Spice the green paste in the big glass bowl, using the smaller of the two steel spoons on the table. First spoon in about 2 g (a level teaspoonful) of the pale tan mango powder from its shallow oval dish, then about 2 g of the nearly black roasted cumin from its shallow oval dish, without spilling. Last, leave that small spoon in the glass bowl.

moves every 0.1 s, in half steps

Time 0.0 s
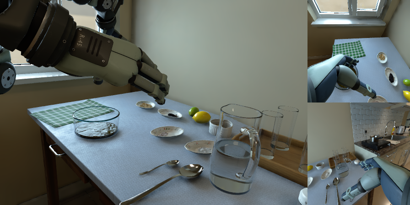C516 R490515331520561577597500475081t513490603i518589604m503590605r489590602e401490257 L471512467565567535573456448081t513510603i518411604m503411605r489410602e398463397

R498498501 L498500501
Lm500501500
Li498500500m500516499r500509501
Li496500500m500537488r500536496
Li496500500m501546468r502553473
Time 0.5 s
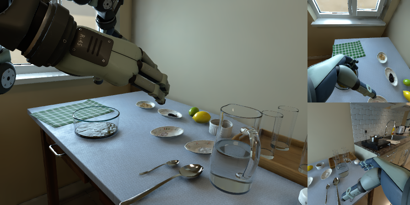C516 R490515331520561577597500475081t513490603i518589604m503590605r489590602e401490257 L471512467565567535573457448073t513510603i515411604m503440598r489436601e398463397

Lm502534464r502543457
Lm501515474r502519463
hold
Lm500501494r500501494
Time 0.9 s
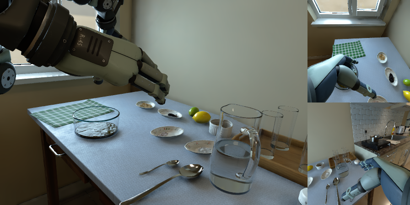C516 R490515331520561577597500475081t513490603i518589604m503590605r489590602e401490257 L471512467565567535573457448060t513511603i513412604m505464566r491467559e398463397

Li499501500r500499496
L499496498498502501500t500497501i499504501
L501494492498504504500t500493501i500507499
L505494481499510508500t500491499i500507494
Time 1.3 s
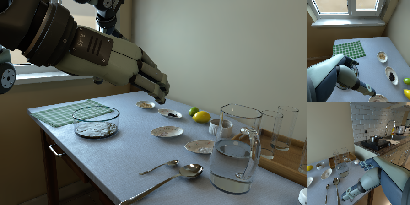C516 R490515331520561577597500476081t513490603i518589604m503590605r489590602e401490257 L471512465564569533573458447051t513505604i513420606m505464563r491466556e398463396

L512498467497514515500t500490494i500509490
L519506451497518521500t500489489i500508488
L523516437497522521500t500490488i500509491e512506493
L525530427497524521500t500490492i501509496e513502503
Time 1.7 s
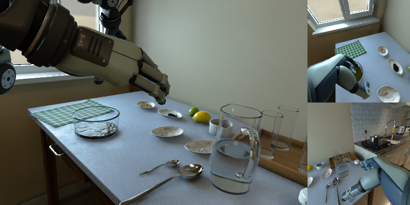C516 R490515331520561577597500476081t513490603i518589604m503590605r489590602e401490257 L475513455558577525571466438033t513493595i513431593m505464563r491466556e400464394

L526542424497522521500t500490496i501510499e520502509
L527554423497520521500t501490499i501505500e530506511
L529558425497518518500t501496499i501505499e539510512
L527562426496516517500i500503500e544514513
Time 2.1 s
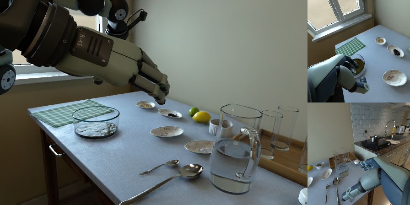C516 R490515331520561577597500475081t513490603i518589604m503590605r489590602e401490257 L481526436548587514565476428018t514482591i514441591m505464563r491466556e405465396

L525564427496516517500e550518508
L525566430497516515500t500499500i500501500e551524496
L524570431497516515500t500498500m500500499
L523572434497516515500t500495499i501506498m500500498r500500499
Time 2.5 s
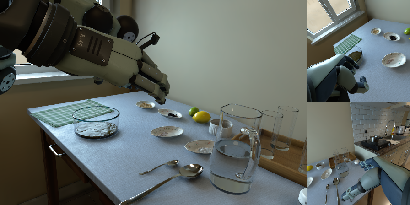C516 R490515331520561577597500475081t513490603i518589604m503590605r489590602e401490257 L486539422539592507559481422016t514481590i514442592m505464563r491466556e415470395

L523574434497514515500t500499500i500501500m500499500
L523576437497516515500t500498500i500502500e559548487
L523578440497516515500t500500501i499497501m500500501e565556493
L521580444496516517500i500498500e565564491
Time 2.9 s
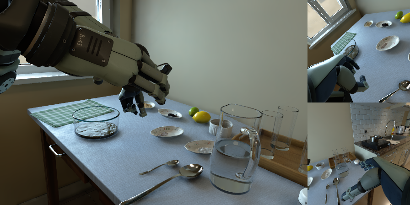C516 R490515330520561577597500475081t513490603i518589604m503590605r489590602e401490257 L491556407529596502552486416013t514479590i514444591m505463562r491466555e427480391

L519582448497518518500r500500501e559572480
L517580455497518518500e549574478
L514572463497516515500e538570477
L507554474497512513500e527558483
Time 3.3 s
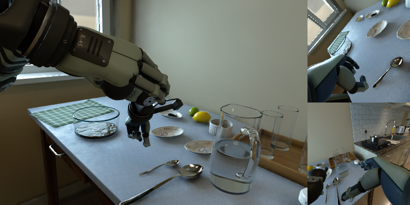C516 R490515331520561577597500475081t513490603i518589604m503590605r489590602e401490257 L495573397516599497542491410014t514479591i514442591m505464563r491466556e437495387

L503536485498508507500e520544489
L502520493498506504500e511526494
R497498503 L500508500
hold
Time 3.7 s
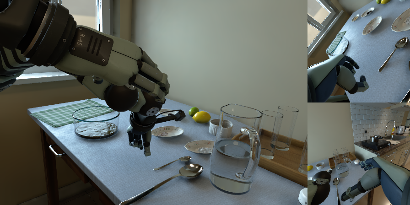C516 R490515331520561577597500476081t513490603i518589604m503590605r489590602e401490257 L496579394511599495538491408014t514479591i514442591m505464563r491466556e440500385

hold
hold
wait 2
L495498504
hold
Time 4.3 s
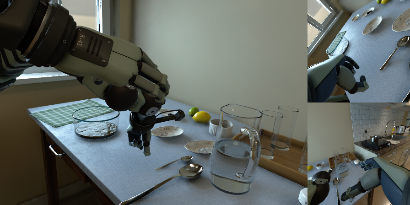C516 R490515331520561577597500476081t513490603i518589604m503590605r489590602e401490257 L495579395511599495538491408014t514479591i514442591m505464563r491466556e440500386

hold
hold
L512508508
L526520515
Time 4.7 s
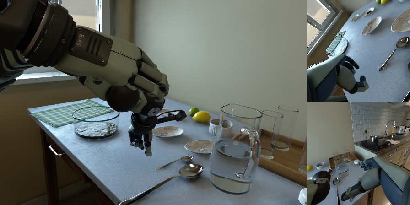C516 R490515331520561577597500476081t513490603i518589604m503590605r489590602e401490257 L496579395512599495538491408014t514479591i514442591m505464563r491466556e440501386

L540534524
L553542529
L550544526
L538542521499500498500
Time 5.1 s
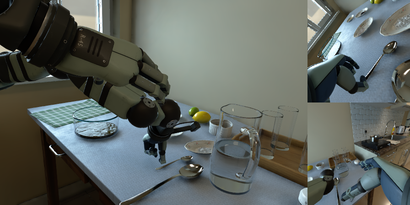C516 R490515331520561577597500475081t513490603i518589604m503590605r489590602e401490257 L507587400511599496538492408014t514479591i514442591m505464563r491466556e446515385

L520536512
L506532508
L498524504
L497516503
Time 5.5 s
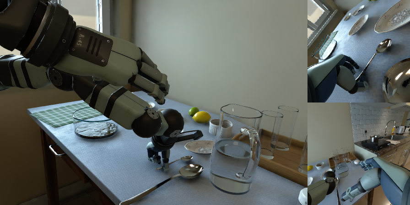C516 R490515331520561577597500475081t513490603i518589604m503590605r489590602e401490257 L510594401511599495538491408014t514479591i515442591m505464563r491466556e448522386

L498510501
hold
Li499500502
hold
L496508501i499499503
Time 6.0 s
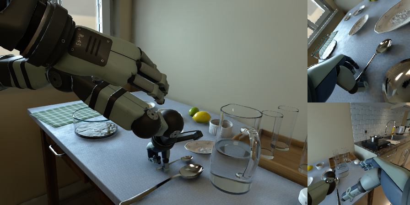C516 R490515331520561577597500476081t513490603i518589604m503590605r489590602e401490257 L510595401512599496539491408013t514479591i514443590m505464563r491466556e448523386

L496506501498500501500
L496504501
L497504500i499498503
L496502501
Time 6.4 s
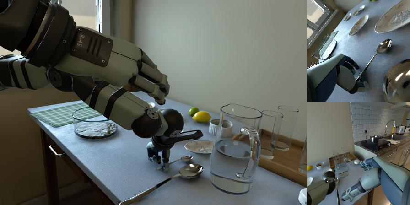C516 R490515331520561577597500476081t513490603i518589604m503590605r489590602e401490257 L510594401512599496539492408013t514479591i514443591m505464563r491466556e448523386

hold
L496504501
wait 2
L496502501t500496499i500504500
Lt501495500i501506500
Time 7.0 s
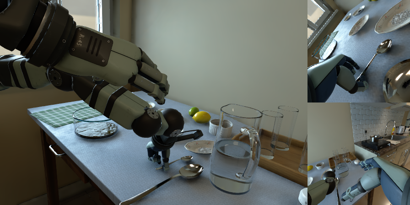C516 R490515331520561577597500476081t513490603i518589604m503590605r489590602e401490257 L510594401511599496539491408011t514477591i514445592m505464562r491466556e448522386

hold
Lt500497500i500505500
Li501505500
Lt500498500i501505500
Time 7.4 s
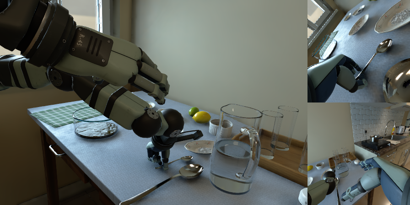C516 R490515331520561577597500476081t513490603i518589604m503590605r489590602e401490257 L510594401511599495539491408003t515473591i516451592m505464562r491466556e448522386

Lt500498500i501505500
Lt500497500i500505500
Lt500496500i500504500
Lt500498498i500502498r500500499
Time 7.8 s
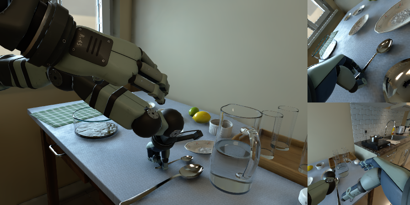C516 R490515331520561577597500476081t513490603i518589604m503590605r489590602e401490257 L510594401511599495539491408000t515472591i516455592m505464562r491466556e448522386

Lt501496497i501503497m500500498r500500498
Lt501495497i501505497
Lt500495498m500500498r500500498
L497500503i500504499m500500498
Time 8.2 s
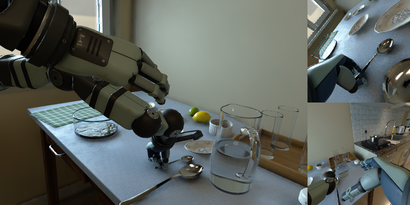C516 R490515331520561577597500476081t513490603i518589604m503590605r489590602e401490257 L510594401511599495539491408000t515472591i516456591m505464561r491466554e448522386

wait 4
L497502503
hold
hold
hold
L497500503t500497499i500502500
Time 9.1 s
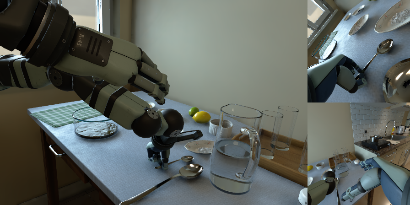C516 R490515331520561577597500476081t513490603i518589604m503590605r489590602e401490257 L510594401512599495539491408000t515472591i516456591m505464559r491466553e448522387

Lt501500500i500501500
Lt500501500i500499500
L497498500
L495498497t500501500i500498500
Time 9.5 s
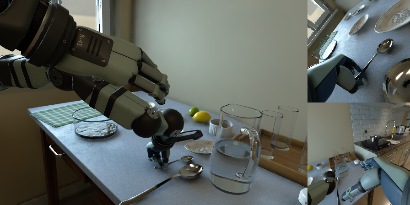C516 R490515331520561577597500476081t513490603i518589604m503590605r489590602e401490257 L510594401511599495539491408001t515473591i516455591m505464559r491466553e448522386

L492496494t500502500i500498500
L492496496t500505500i499495500
L494500499t500506500i499491500m500500502r500500501
Lt500503500r500500502
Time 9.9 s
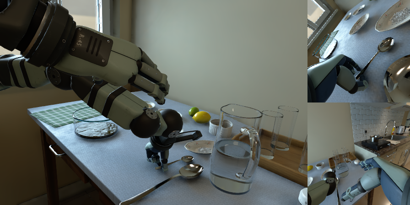C516 R490515330520561577597500476081t513490603i518589604m503590605r489590602e401490257 L509594400511599495539491408010t515478591i515448591m505464560r491466554e447521386

Lt499500500i499495501
Lt500499500m500500502
Lt500499500i499498501
hold
Li500498500
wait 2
L496500501
hold
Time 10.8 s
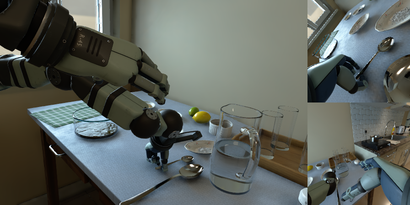C516 R490515331520561577597500476081t513490603i518589604m503590605r489590602e401490257 L509594400511599495539491408010t514477591i515444591m505464562r491466555e447522386

Li499499501
L497500503
hold
hold
L497502503
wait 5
L497500503t500496500i500503501
Lt500495500i500505501
hold
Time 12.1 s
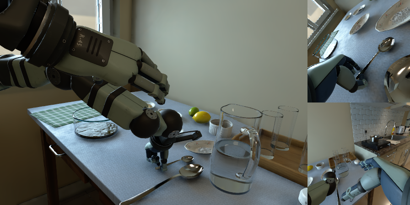C516 R490515331520561577597500476081t513490603i518589604m503590605r489590602e401490257 L509594400511599495539491408006t514474591i515447592m505464562r491466555e447521386

Li501505500
Li501506500
Lt500499500
Lt500498500i500505500
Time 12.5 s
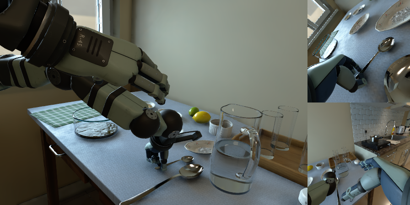C516 R490515331520561577597500476081t513490603i518589604m503590605r489590602e401490257 L509594400511599495539491408000t514472591i516454592m505464562r491466555e447521386

Lt500496500i500505500
Lt500498499i500502499
Lt501492495i501507495m500500498r500500499
Lt502486491i503512491m500500497r500500498
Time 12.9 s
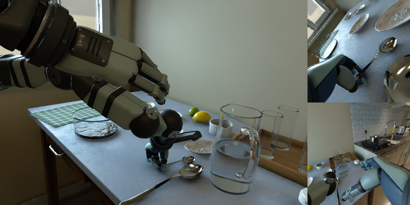C516 R490515331520561577597500476081t513490603i518589604m503590605r489590602e401490257 L509594400511599495539491408000t514471591i516457590m505464561r491466554e447521386

L497500503t502484489i503513491
Lt502483490i502511495m500500497r500500498
L497500503t502486492i502511494r500500498
Li502512493m500500497r500500498
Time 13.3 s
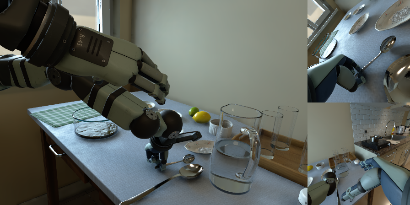C516 R490515331520561577597500476081t513490603i518589604m503590605r489590602e401490257 L509595400511599495539491408000t514467589i516458590m505464558r491466552e447522386

L498502501t503486492i503512492r500500498
hold
L497502503m500500497r500499498
hold
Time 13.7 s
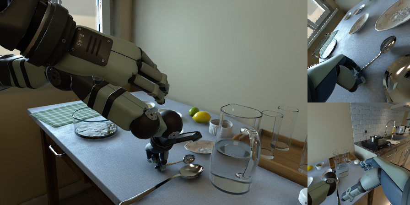C516 R490515331520561577597500476081t513490603i518589604m503590605r489590602e401490257 L509595400512599495539491408000t514467589i516458590m505464555r491465550e447522386

hold
Lm500499499r500499498
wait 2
Lt502490495i502509495m500499499r500499499
Lt501493497i501506497
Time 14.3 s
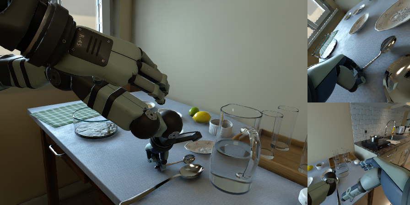C516 R490515331520561577597500476081t513490603i518589604m503590605r489590602e401490257 L509595400512599495539491408000t514467589i516458590m505463553r491464547e447522386

L497504503t502494498i501505498
Lt501496498i500503498
Lt501497499i499502499
Li500502500m500500501r500501501
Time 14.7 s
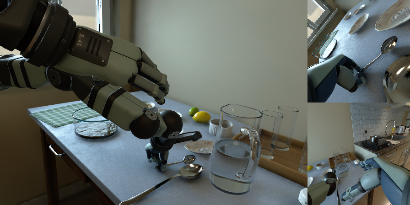C516 R490515331520561577597500476081t513490603i518589604m503590605r489590602e401490257 L509595400512599495539491408000t514468590i516458590m505462552r491463547e447522386

Lt501497499i500501500m500500502
Lt501498499m500501503r500501502
Lm500501503r500501502
Li500500501r500501502
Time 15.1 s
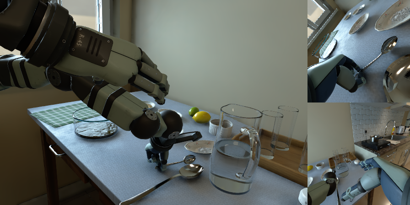C516 R490515331520561577597500476081t513490603i518589604m503590605r489590602e401490257 L509595400512599495539491408000t514469590i516458590m505463556r491465549e447522386

Lt501498500m500500502r500501502
L497498503
L497494503t501497499
L500488503i500501500
L501476504i500502499
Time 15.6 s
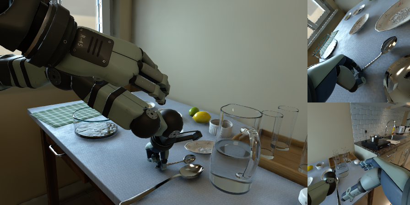C516 R490515331519561577597500476081t513490603i518589604m503590605r489590602e401490257 L509594400511599495539491408000t515469590i516457592m505463557r491466551e447521386

L505468506
L505468506
L505468506
L505468506
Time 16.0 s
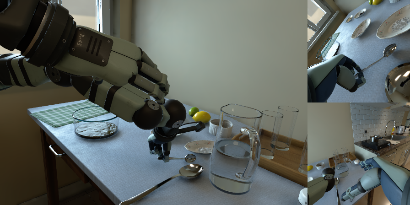C516 R490515331520561577597500476081t513490603i518589604m503590605r489590602e401490257 L510588401511599495539491408000t515468590i516457592m505463557r491466551e447519386

L505476506
hold
hold
hold
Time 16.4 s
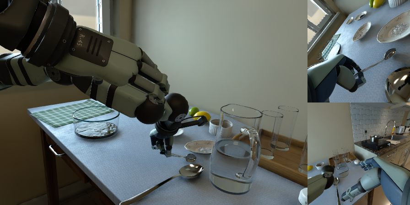C516 R490515331520561577597500476081t513490603i518589604m503590605r489590602e401490257 L512584401511599495538491408000t515468590i516457592m505463557r491466551e447518386

hold
Lt501495498i501505497
L495498504t501491496i502509494m500500499r500499499
L493492511502500499500t501489495i502510493m500500498r500499498
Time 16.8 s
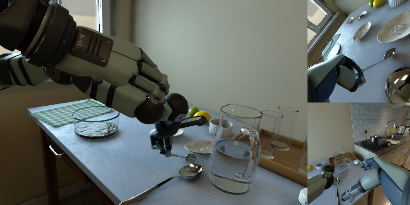C516 R490515331520561577597500476081t513490603i518589604m503590605r489590602e401490257 L511584402511599495538491408000t515468590i516457591m505463556r491465550e447518386

L491484523i502510493m500500498
L485472538506498501500m500500498r500499498
L479466553508498501500i502511493m500499498r500499498
L476462572510498500500
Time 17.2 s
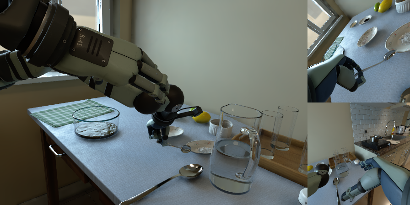C516 R490515331520561577597500476081t513490603i518589604m503590605r489590602e401490257 L509579409511599499539495408000t515467590i516457592m505463554r491464548e446512388

L472462583510498500500
L469466591508498501500
L468472594508500501500
L468476594507500499500
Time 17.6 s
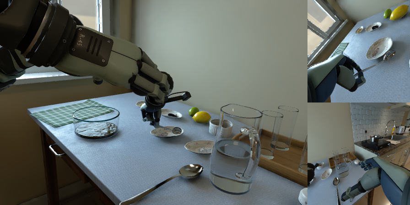C516 R490515331520561577597500476081t513490603i518589604m503590605r489590602e401490257 L504572428512599506540501408000t515467590i516457592m505462553r491464547e444500396

L467478595507498499500
L468482596507498499500
L468486596508498501500
L468488596
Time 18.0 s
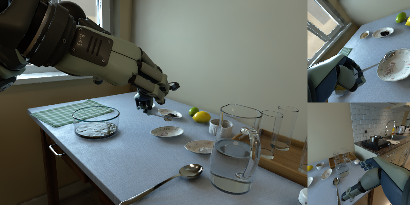C516 R490515331520561577597500476081t513490603i518589604m503590605r489590602e401490257 L497569451511599512542506409000t515467590i516457592m505462553r491464547e443492407

L468488596506498501500
L468490596507500499500
L468492596507500499500
L468492596507498499500
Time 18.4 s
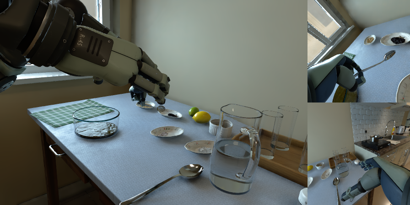C516 R490515331520561577597500476081t513490603i518589604m503590605r489590602e401490257 L491567469512598516542509410000t515467590i516457592m505462553r491464547e441488418

L468496599507498499500
L469498598507498499500
L468498596506500501500
L468500596506500501500
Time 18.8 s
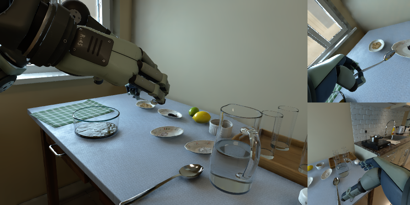C516 R490515331520561577597500476081t513490603i518589604m503590605r489590602e401490257 L484567493511597521543514411000t515467590i516457592m505462553r491464547e440488428

L468502596507498499500
L468506596510498500500
L468508596
L470512595507498499500
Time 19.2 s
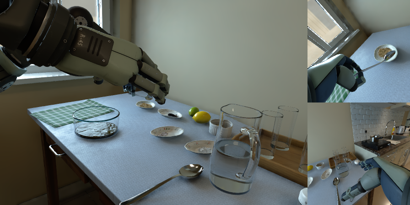C516 R490515331520561577597500476081t513490603i518589604m503590605r489590602e401490257 L478568512511596525544518412000t515467590i516457592m505462553r491464547e439491439

L468516596510498500500
L468524594510498500500
L469528588510498500500
L474532576510500500500t502490495i503511492m500500499
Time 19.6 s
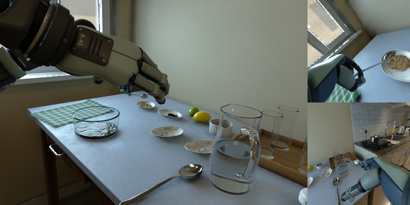C516 R490515331520561577597500476081t513490603i518589604m503590605r489590602e401490257 L472574535510594533545525415000t515467590i516457592m505462553r491464547e440500450

L477532563510500500500
L484524544507498499500
L489516527506498498500
L495508509
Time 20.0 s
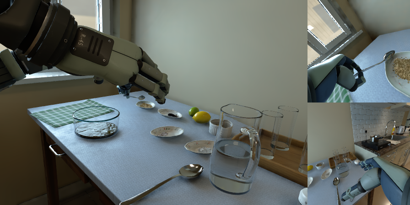C516 R490515331520561577597500476081t513490603i518589604m503590605r489590602e401490257 L469579544510592537546529416000t515467590i516458592m505462552r491464547e440508455

hold
hold
L499496498
L499500498
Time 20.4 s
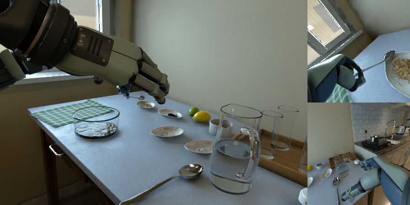C516 R490515331520561577597500476081t513490603i518589604m503590605r489590602e401490257 L469579544510592538546529416000t515467590i516458592m505462552r491464547e440509456

L499514498499502493500
L499530496497504487500
L501538494497502484500
L501536492497502487500
